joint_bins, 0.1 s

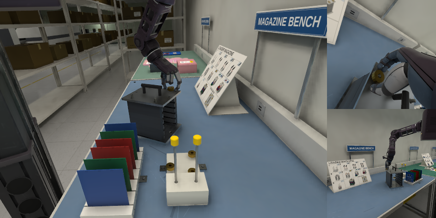R joints 80 8 -135 94 60 -81 166, 433 -83 180, 1 0 -100, 47 -88 0, 37, tips 12 14 105, 20 63 105, 5 64 105, -8 34 51, -18 34 46. Torso joints 929. Base. Camera 78 -677 415, 43 80 -43, 87 -49 -6

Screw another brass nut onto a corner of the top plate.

128 128 128 128 128 128 128 116 128 128 128 128 128 128 128 128 128 128 128 129 128 128 128 128 128 128 128
